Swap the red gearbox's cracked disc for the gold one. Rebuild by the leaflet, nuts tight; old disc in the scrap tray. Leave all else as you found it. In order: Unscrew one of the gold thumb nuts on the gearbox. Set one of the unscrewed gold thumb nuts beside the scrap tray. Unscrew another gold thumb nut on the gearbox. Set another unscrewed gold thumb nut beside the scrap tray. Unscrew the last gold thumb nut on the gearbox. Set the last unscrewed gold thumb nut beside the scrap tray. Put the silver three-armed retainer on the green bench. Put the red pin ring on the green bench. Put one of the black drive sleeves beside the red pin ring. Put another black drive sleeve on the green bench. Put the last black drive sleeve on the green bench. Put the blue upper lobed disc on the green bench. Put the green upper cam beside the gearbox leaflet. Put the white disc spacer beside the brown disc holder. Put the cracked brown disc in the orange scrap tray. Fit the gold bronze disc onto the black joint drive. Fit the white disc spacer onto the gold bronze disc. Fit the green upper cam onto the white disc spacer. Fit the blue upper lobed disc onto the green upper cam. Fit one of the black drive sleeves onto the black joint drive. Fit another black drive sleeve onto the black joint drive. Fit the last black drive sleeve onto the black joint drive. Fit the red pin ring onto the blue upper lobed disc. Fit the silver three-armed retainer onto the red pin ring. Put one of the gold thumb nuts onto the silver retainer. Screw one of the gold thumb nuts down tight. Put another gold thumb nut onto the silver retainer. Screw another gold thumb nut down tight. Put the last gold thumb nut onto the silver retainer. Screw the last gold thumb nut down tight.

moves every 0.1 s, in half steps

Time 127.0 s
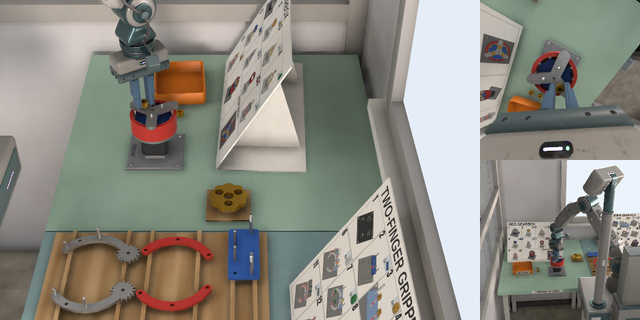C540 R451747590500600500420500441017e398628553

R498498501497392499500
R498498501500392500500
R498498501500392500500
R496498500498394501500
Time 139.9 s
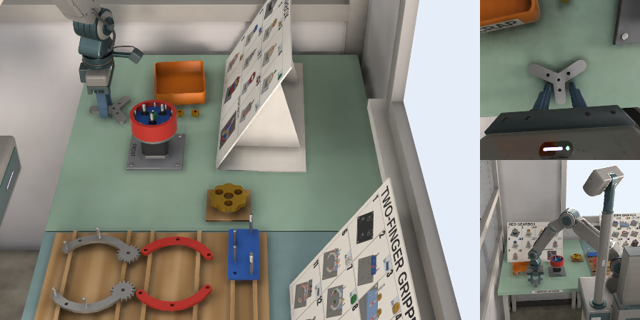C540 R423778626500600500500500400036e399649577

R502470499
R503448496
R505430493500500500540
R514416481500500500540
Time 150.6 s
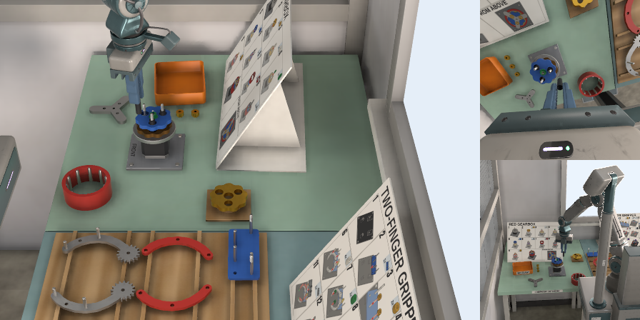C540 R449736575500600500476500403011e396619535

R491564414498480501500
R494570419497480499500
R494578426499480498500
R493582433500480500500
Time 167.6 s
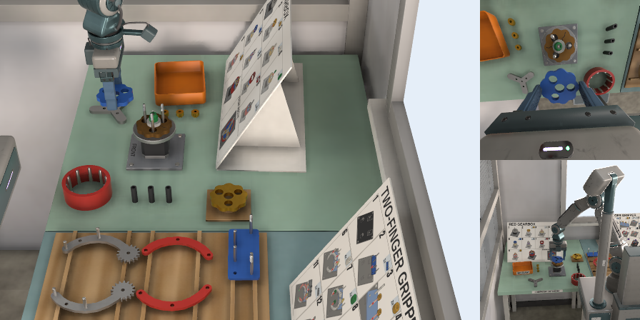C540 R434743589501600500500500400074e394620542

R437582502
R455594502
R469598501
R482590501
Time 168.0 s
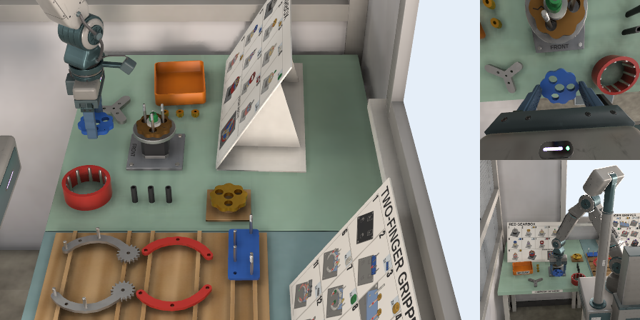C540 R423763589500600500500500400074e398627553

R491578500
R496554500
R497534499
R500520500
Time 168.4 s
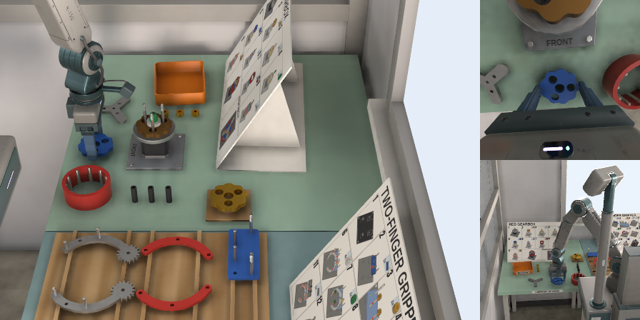C540 R422776589500600500500500400074e403635561

R500516500
R500508500
R499502498500500500516
hold
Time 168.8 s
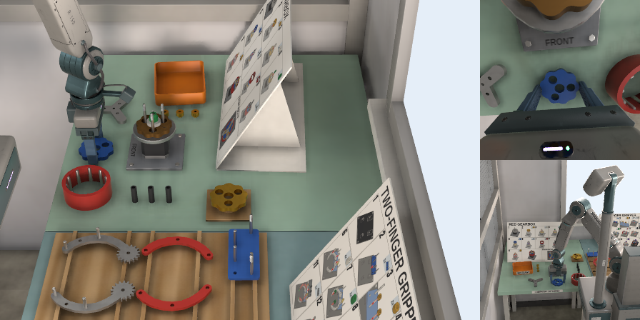C540 R422778589500600500501500400083e403637562

hold
R502500499
hold
hold
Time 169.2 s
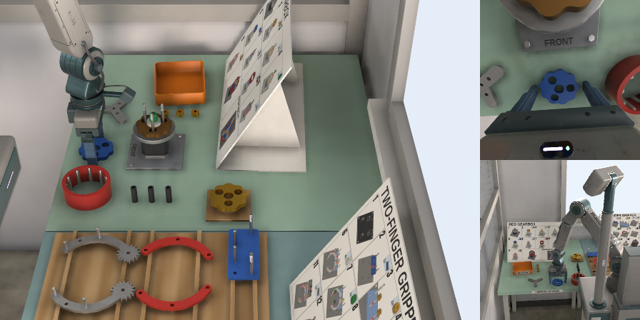C540 R422778589500600500501500400090e404637562

hold
R500486500
R500472500
R500450500499496498500
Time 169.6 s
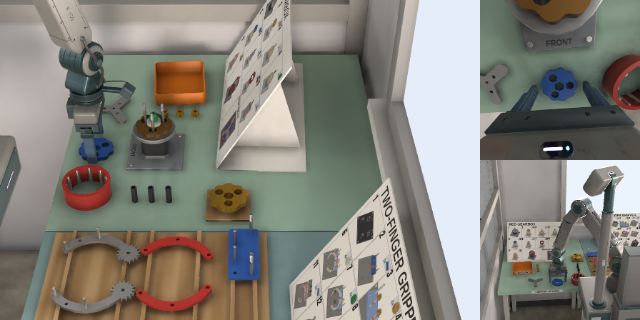C540 R422774589500600500501500400090e402635560

R504434500499488498460
R515416499500480500460
R528408496500474500460
R542408498500470500473
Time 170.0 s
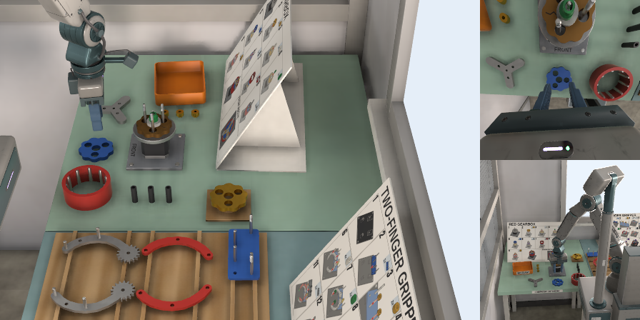C540 R426756589501600500517500401024e398625549

R555416500500470500500
R572428497498470501500
R585442497498470501500
R592464497500472500500
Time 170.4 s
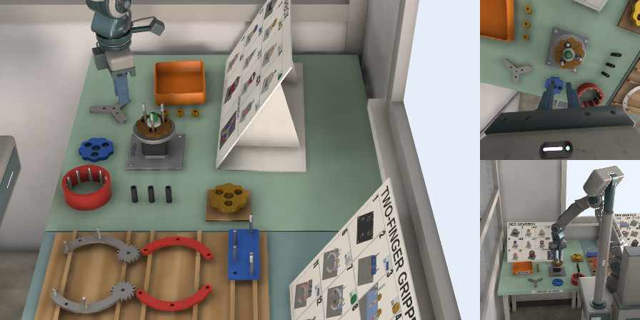C540 R442741589500600500538500408023e400622540

R591486496500474500500
R572510497500480500500
R547528499500488500500
R521536500
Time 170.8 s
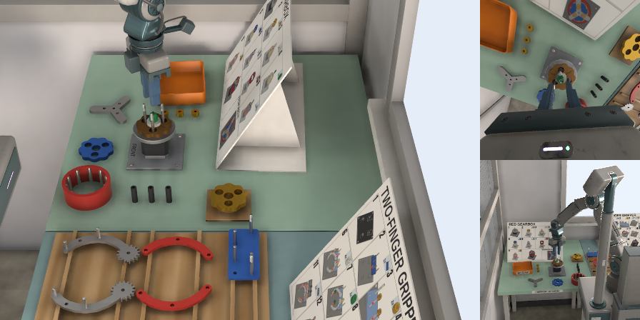C540 R456744588500600500550500413023e409627540

R506536499
R500532500
R500528500
R500524500
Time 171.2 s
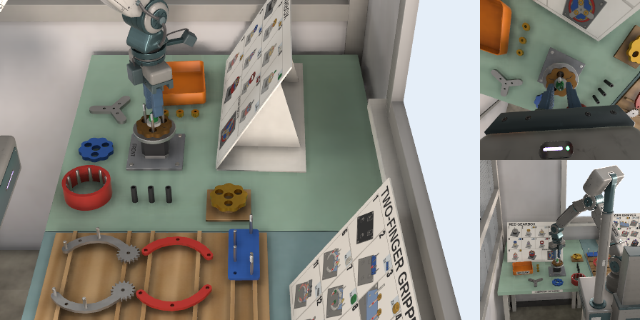C540 R456751588500600500550500413023e412630542

R500518500
R500512500
hold
hold
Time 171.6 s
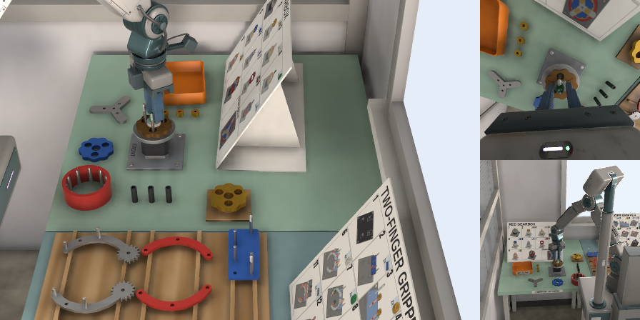C540 R456753588500600500550500413023e413631543

R498498501500500500485
hold
hold
hold
R499500498500500500495
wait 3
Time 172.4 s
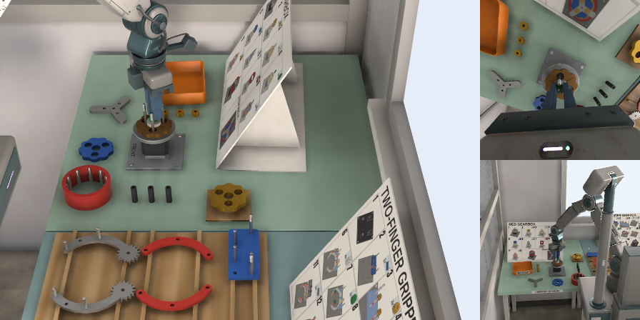C540 R456753588500600500550500413012e413631543

R500486500
R498472501
R498458501
R500450500
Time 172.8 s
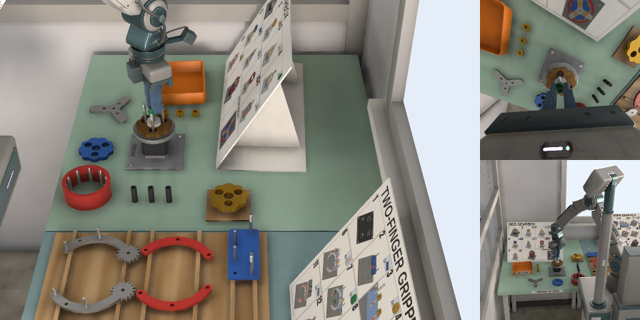C540 R456748588500600500550500413012e411629542

R505446502500502500500
R514450508500508500504
R535470522500516500500
R556492535500522500500
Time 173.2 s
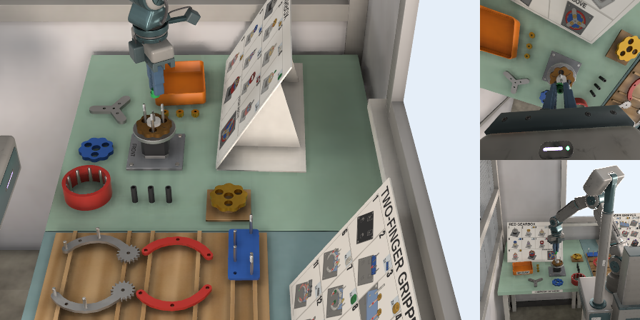C540 R459738591500600500544500410012e409627540

R568522545500526500500
R570544548500528500500
R564566542500530500500
R554580536502532499500
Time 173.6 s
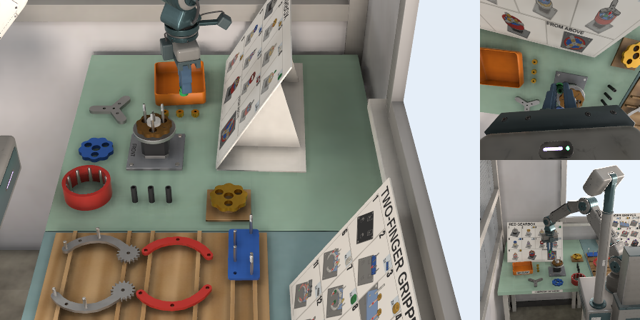C540 R474747600499600499525500403012e419640550

R542590527501532497500
R531592519501530497500
R517586511502524499500
R509572504502516499500
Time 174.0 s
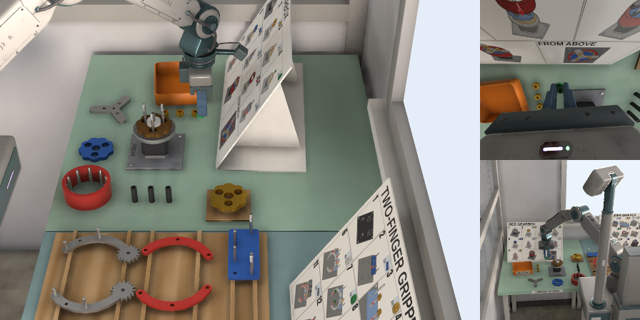C540 R480766605500600500504500400012e426655558

R503550501502508499500
R500532500
R500520500
R500518500
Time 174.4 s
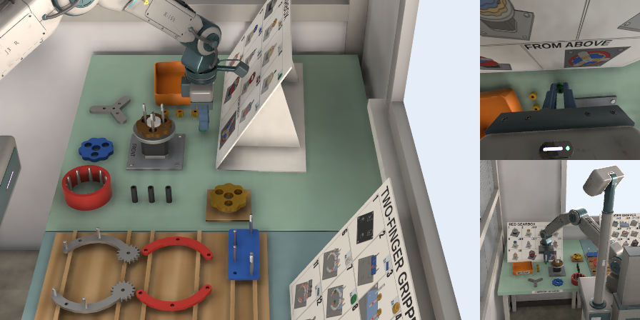C540 R481774605500600500500500400012e428660560

R500510500
R500502500500500500511
hold
hold
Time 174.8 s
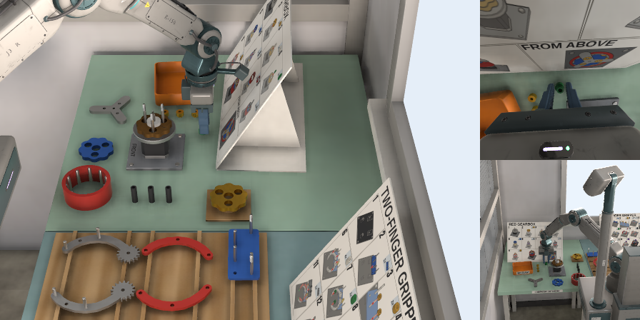C540 R481775605500600500500500400023e429661560

hold
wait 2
R499486498
R499470498
R496446497500492500500
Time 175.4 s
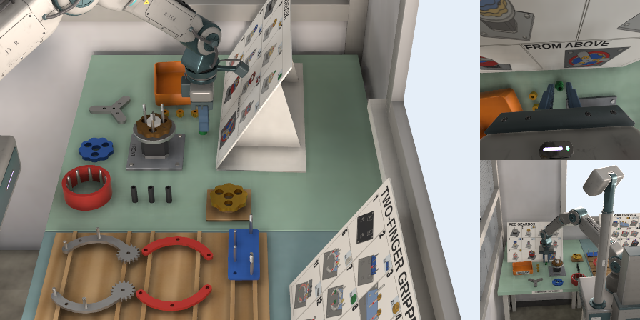C540 R481772605500600500500500400023e428659560

R493428495498482501516
R484410488498472501500
R472404481500468500500
R454410470500466500500
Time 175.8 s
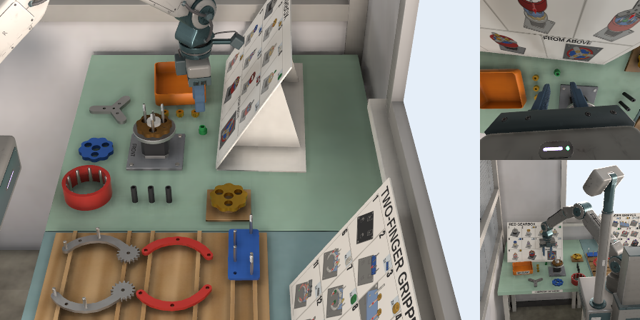C540 R477754603500600500518500402039e423646554

R439424460500464500500
R427448451498464501500
R421470447498466501500
R432496455498474501500
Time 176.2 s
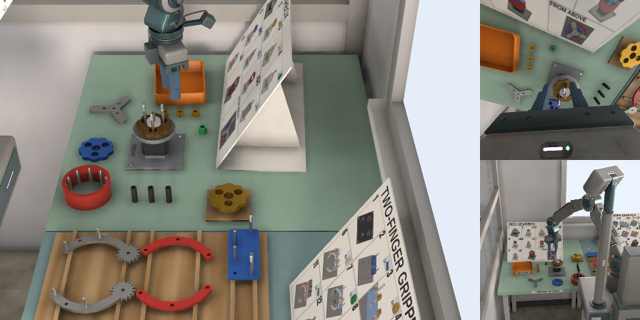C540 R463742593500600500543500410039e412631543

R449516466500484500500
R473530480
R492534493
R500536500
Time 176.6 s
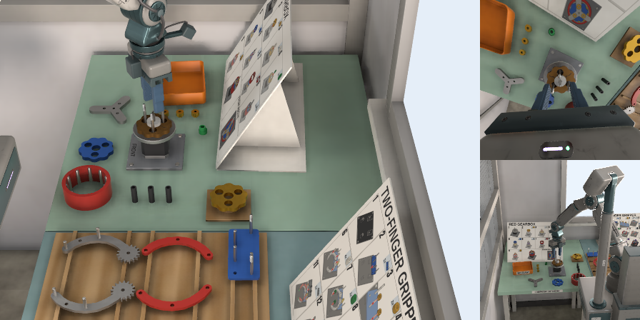C540 R456747588501600500550500413039e411629541

R500536500
R500532500
R500530500
R500526500
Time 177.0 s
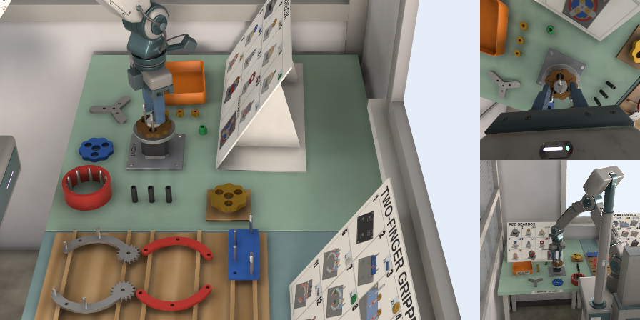C540 R456754588500600500549500413039e414632544

R500520500
R500510500
R500504500
hold
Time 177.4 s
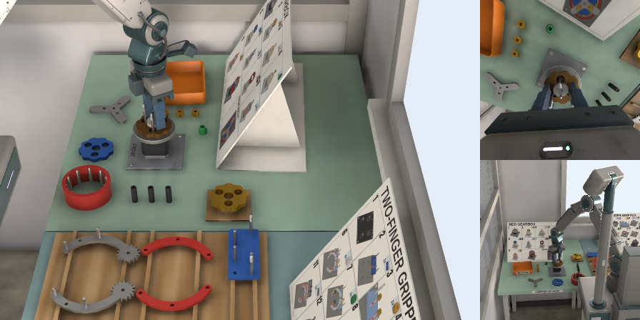C540 R456757589500600500549500413039e415633545

R499500498500500500483
hold
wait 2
R500498500500500500494
hold
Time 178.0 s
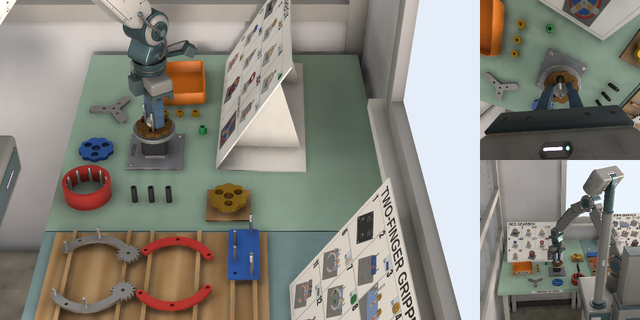C540 R456757588500600500549500413028e415633545

hold
hold
R500486500
R500470500
R500456500
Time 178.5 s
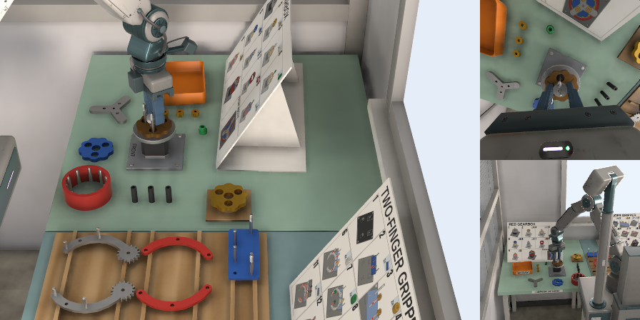C540 R456754588501600500549500413028e413632544

R499448498
R502446495
R508450486500504500500
R526462461500514500500
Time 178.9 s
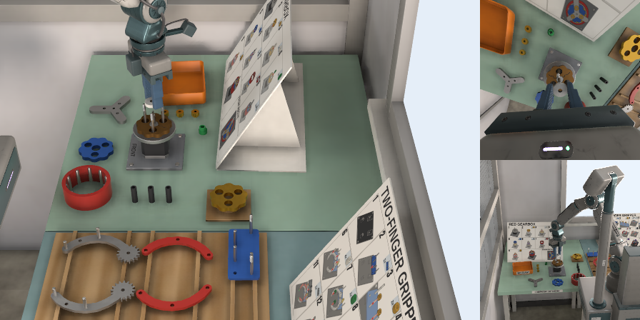C540 R457743587501600500549500413028e409627539

R544478435500522500500
R556502419500528500500
R557526416500530500500
R552554424500530500500
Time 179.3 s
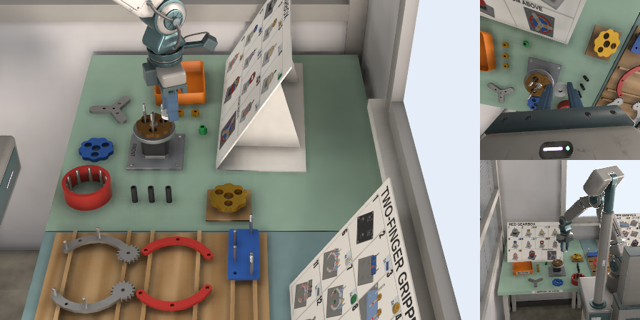C540 R467743572501600500531500405028e412627533

R542574436500530500500
R531592453500530500500
R523600467500530500500
R514594481500526500500
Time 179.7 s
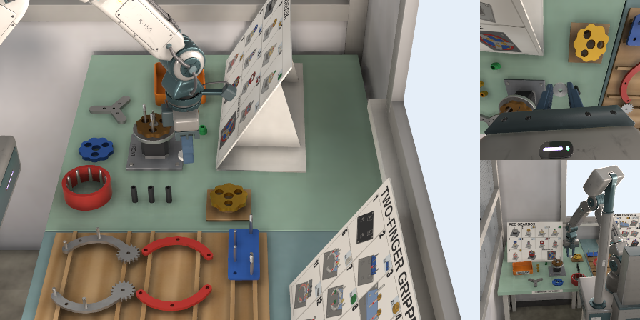C540 R475762561500600500509500400028e423636534

R508582489499520498500
R503558496499510498500
R500538500
R500524500
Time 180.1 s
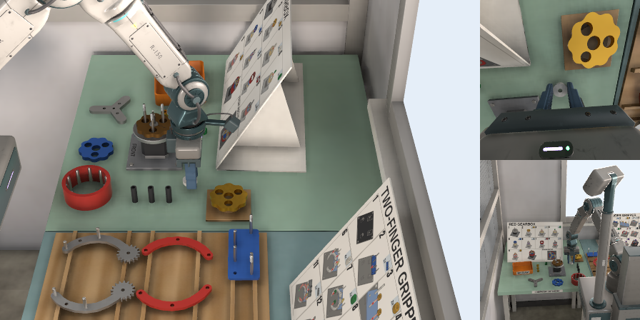C540 R476775560500600499500499400028e430644538

R500518500
R500510500
R500502500500500500512
hold
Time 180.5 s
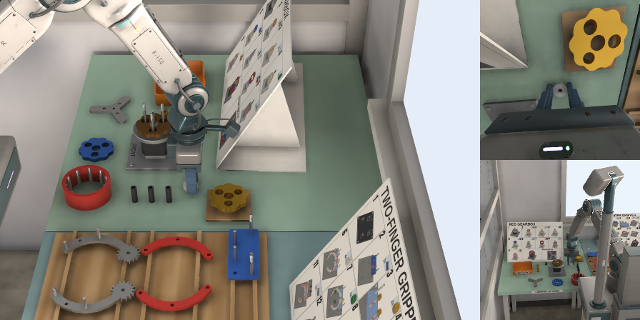C540 R476778560500600499500499400036e431646539

hold
hold
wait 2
R498488501
R498472501502500499500
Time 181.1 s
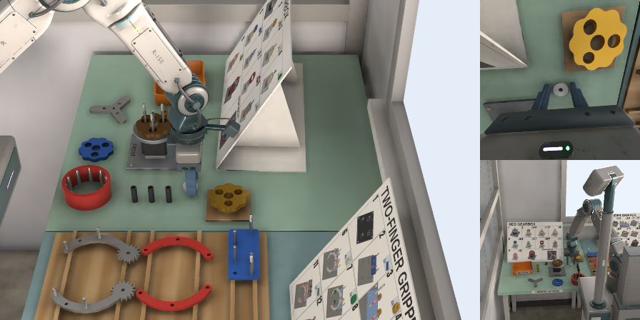C540 R476777560500600499500499400040e430645539

R498448501
R496428502500500500540
R491410509500500500540
R485404518501500502532
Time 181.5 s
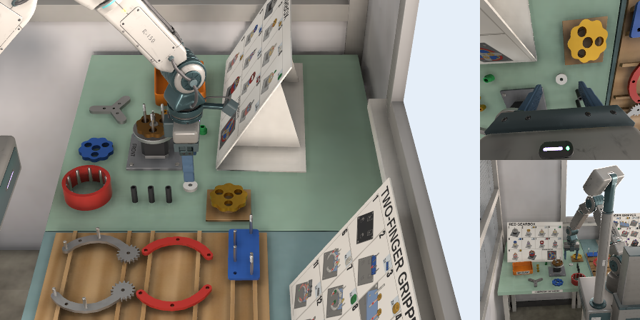C540 R475762561501600500500500400080e423636535

R478406530
R468412542
R458428557
R448448567
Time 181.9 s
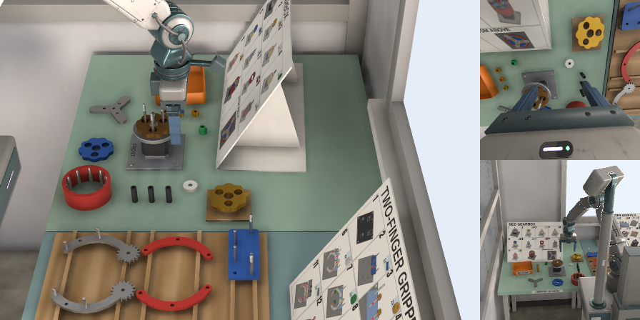C540 R468744569500600501500501400090e411626535

R444478576
R442504577
R455528563
R469544544
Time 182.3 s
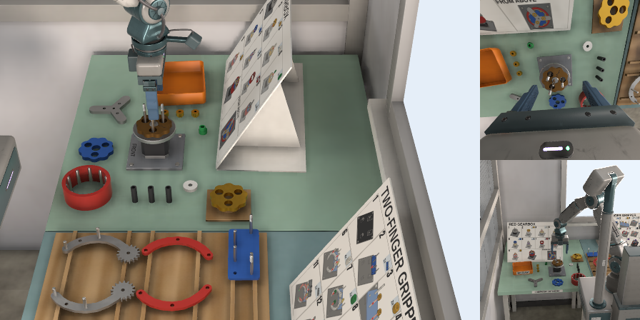C540 R457743585500600500500500400090e406626542

R485544522
R495538507
R500534500
R499534498
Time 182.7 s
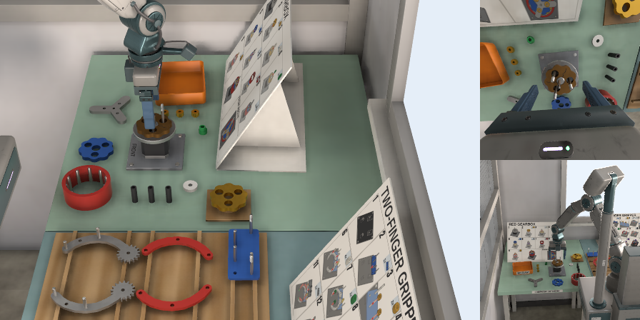C540 R455752587500600500500500400090e409630546

R500532500
R500528500e516514505
R502524499
R502518499
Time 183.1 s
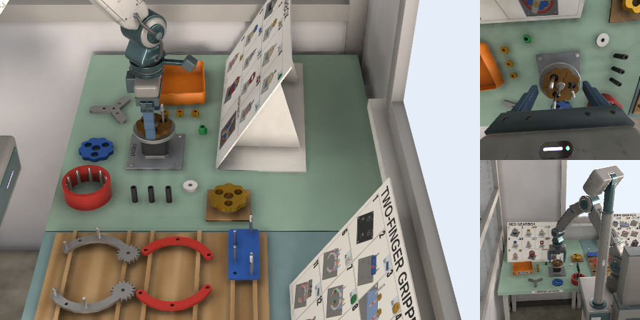C540 R455758587500600500500500400090e412633548

R500510500
hold
R499500498
R499500498500500500478
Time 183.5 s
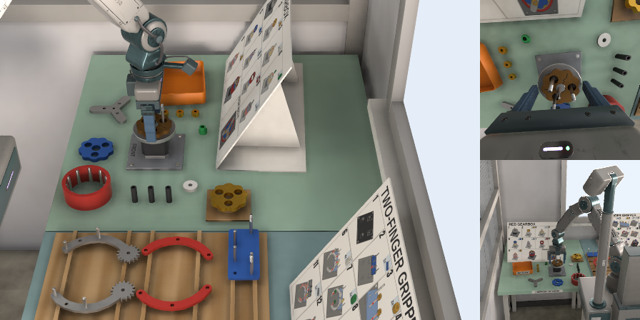C540 R455760587500600500500500400090e412634548

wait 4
R500500500500500500490
hold
hold
R500484500
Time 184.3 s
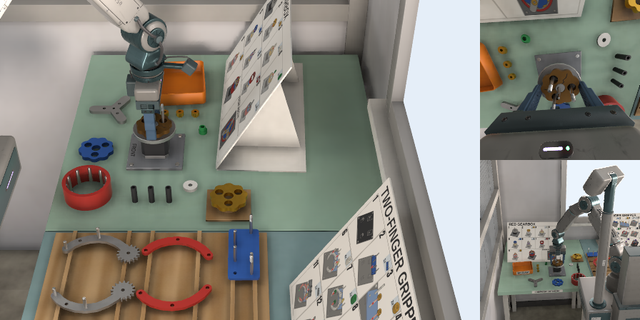C540 R455759587500600500500500400074e412634548

R500468500
R500452500
R500442500
R500438500
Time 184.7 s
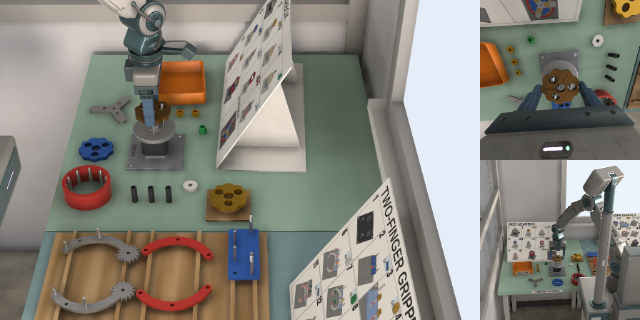C540 R455749587500600500500500400074e409629545

R501442506
R506456531
R509472561500498500500
R512490589500496500500
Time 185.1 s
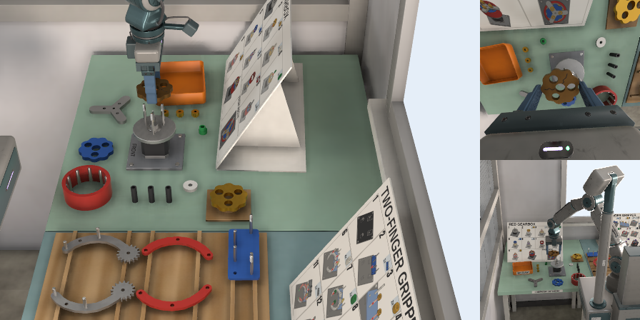C540 R456741596500600500501500400074e406628545

R516504603500496500500
R518516609500496500500
R518522609500494500500
R517528607
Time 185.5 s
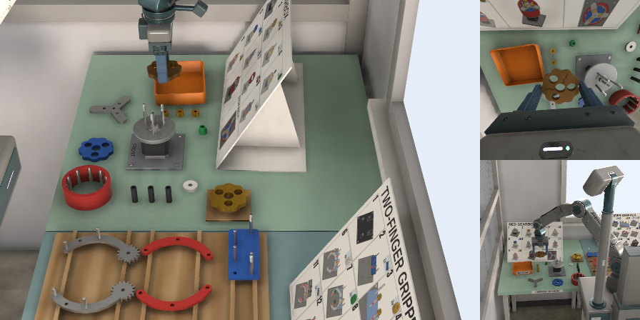C540 R460745620500600499504499400074e411640559

R517534607502496499500
R516542603502496499500
R515548599502496499500
R516556587501496497500
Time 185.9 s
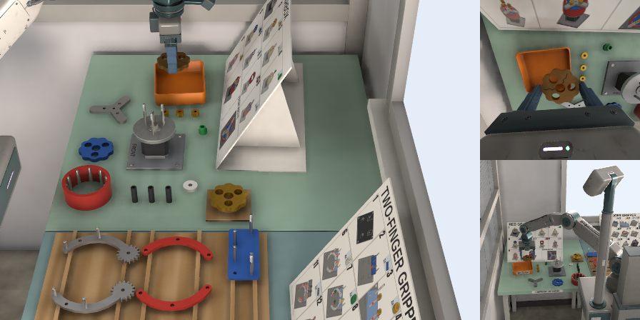C540 R463755641500600500507500400074e415659573

R513562573501496497500
R507554546
R504538520
R503516505
